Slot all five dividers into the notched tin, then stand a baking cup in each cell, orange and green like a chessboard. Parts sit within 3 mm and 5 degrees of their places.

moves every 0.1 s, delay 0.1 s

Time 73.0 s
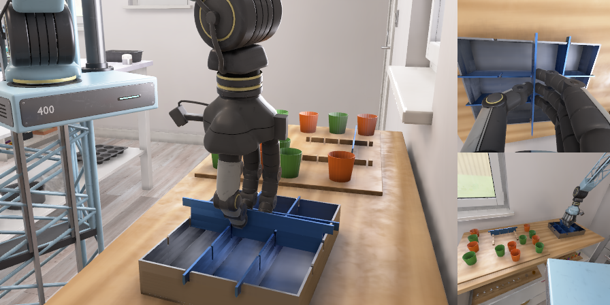C517 R505572410503599511538488592000t500489675i530508678m500508678r470509677e435421447

R499510500
R500511500
R500511500
R499509500
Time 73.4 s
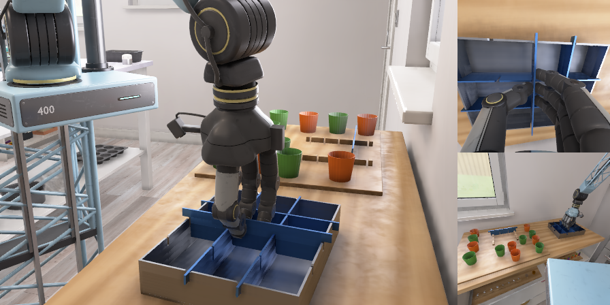C517 R504576410504599511538489592000t500489675i530508678m500508678r470509677e435422445

R500508500
R500505500
hold
hold
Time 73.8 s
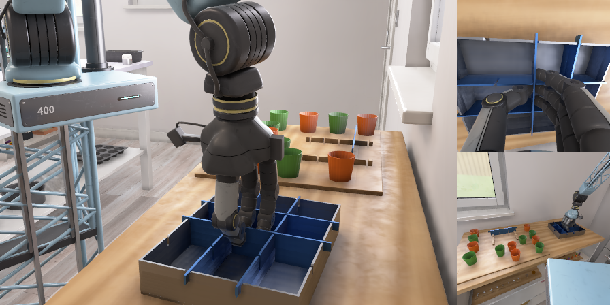C517 R504579410504599511538489592000t500489675i530508678m500508678r470509677e436424444

Rt500519491i500488495m500488495r500489495
Rt500507497i500496498m500496498r500496498
Rt500499500i500501500m500501500r500501500
hold
Rr500501500
Rt500500499i500501500m500501500
Rt500498500i500503500m500503500r500503500
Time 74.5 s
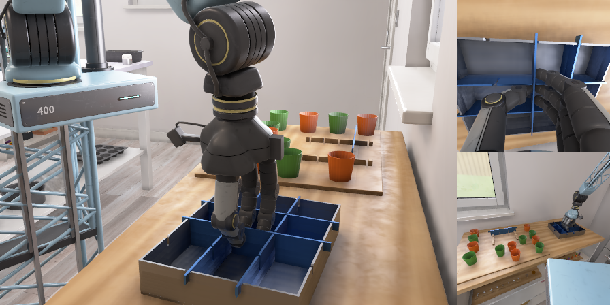C517 R504579410504599511538489592001t500486675i530510678m500510678r470511678e436424444

Rt500497499i500503499m500503499
hold
Rt500499500i500503500m500502500
R500498500r500501500
R500489500t500499501
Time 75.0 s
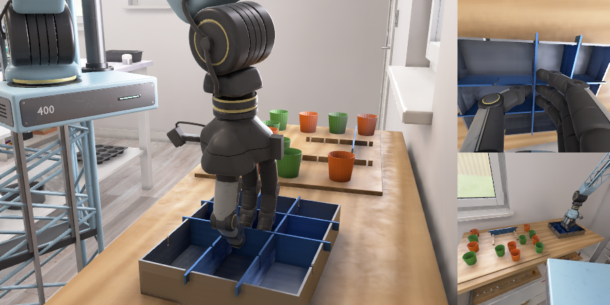C517 R504579410504599511538489592006t500484675i530513677m500513677r470514678e436424444

R500477501m500501500
R504464508500503500500r500501500
R509458516500506500500
R517468530500510501500e504479533
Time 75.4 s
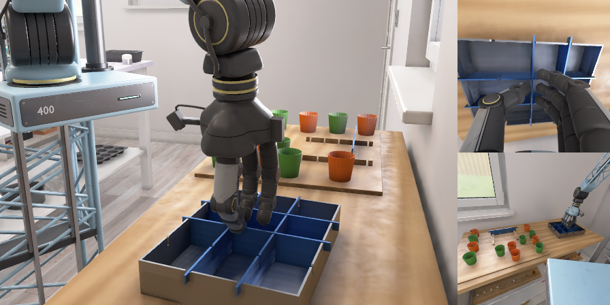C517 R505570411505599510539489591008t500483675i530514678m500514678r470514678e433419448

R523482542500514501500
R528495549500516501500
R529499549500517500500
R527501550500517500500
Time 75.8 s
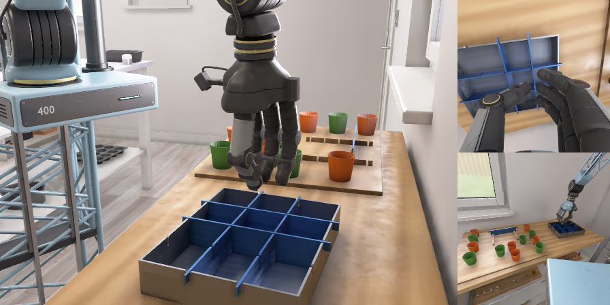C517 R513561426505599509554490583008t500483675i530515678m500515678r470515678e437412461

R528501550500517500500
R528501550500516500500
R528501549500516500500
R528501550500517500500
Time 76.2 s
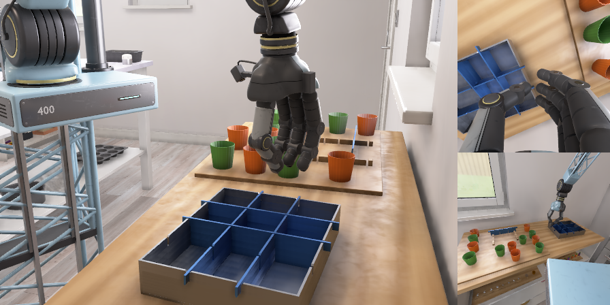C517 R524562446507599507573490568008t500483675i530515678m500515678r470515678e444410472

R528501550500517499500
R528501550500516499500
R528501549500516500500
R528501550500516500500
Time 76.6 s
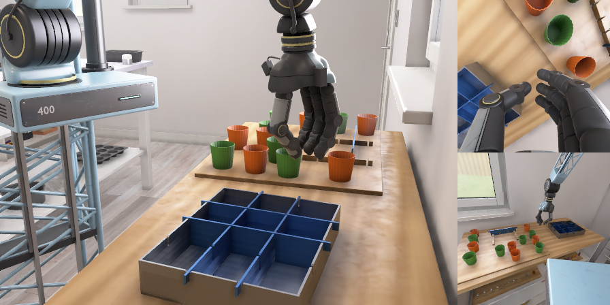C517 R535562466509599505587490549008t500483675i530515678m500515678r470515678e452409484

R528502550500517500500
R527501549500517500500e521504535
R528501549500517500500e520505536
R529501550500516500500e519507535
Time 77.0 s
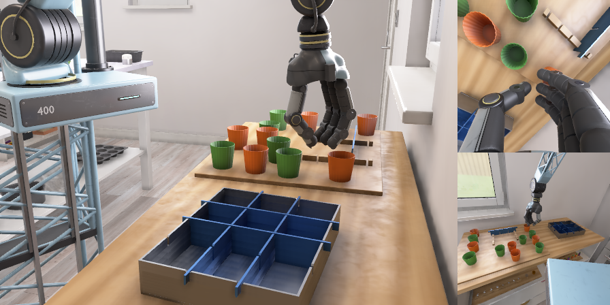C517 R546563487509600503596490527008t500483675i530515678m500515678r470515678e460411497

R528502550500516500500e519508534
R528501550500516499500e518509535
R528501550500517499500e517510536
R528502550500517500500e517512536
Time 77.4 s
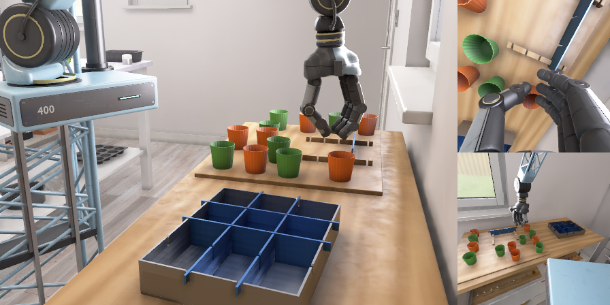C517 R558564507509600500599491505008t500483675i530515678m500515678r470515678e468414512

R528501549500516500500e517513536
R528501548500516500500e516515536
R526501546500515500500e514515534
R521501539500510499500
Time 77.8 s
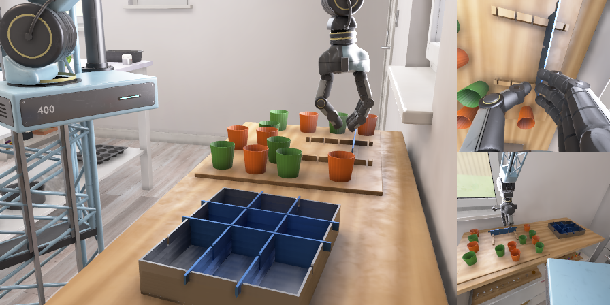C517 R569564527509600498598491481008t500483675i530515678m500515678r470515678e475419526

R515501528
R508500514
R503500504501500500500
hold
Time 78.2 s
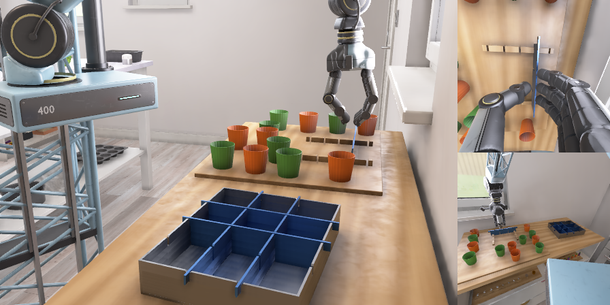C517 R575565540509600497596491472008t500483675i530515678m500515678r470515678e478424535

hold
hold
R503509499
R506519497
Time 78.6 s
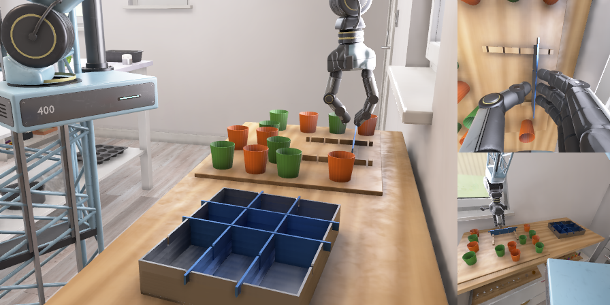C517 R575565540509600498596491472008t500483675i530515678m500515678r470515678e478424534

R506524497
R503521499
R500518500
R499516500
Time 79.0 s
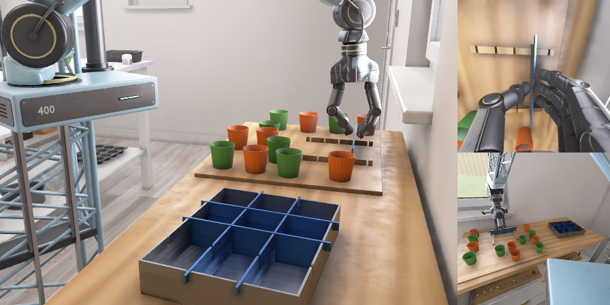C517 R577573539508600498596491472008t500483675i530515678m500515678r470515678e483429534

R500511500
hold
hold
Rt500501500i500499500m500499500r500499500
